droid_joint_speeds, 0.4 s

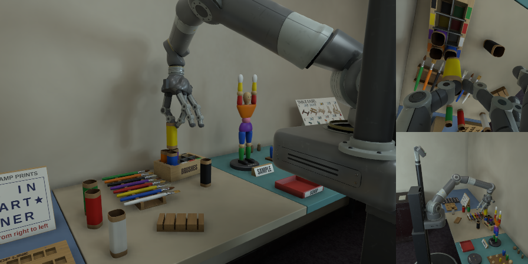R joints -49 57 -61 78 22 101 106, 645 190 231, -15 9 -98, -88 -48 9, 0, tips 0 -11 175, 30 95 176, 0 8 178, -30 99 175. Torso joints 746. Base. Camera -312 593 403, 87 -45 -20, -46 -89 0

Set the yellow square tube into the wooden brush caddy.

[0.53, 0.24, 0.03, -0.58, 0.01, 0.28, 0.23, 1.00, 0.000, 0.000, 0.000, 0.000, 0.000, 0.000, 0.000, 0.000, 0.000, 0.000, 0.000, 0.000, 0.000, 0.000, 0.000, 0.000]
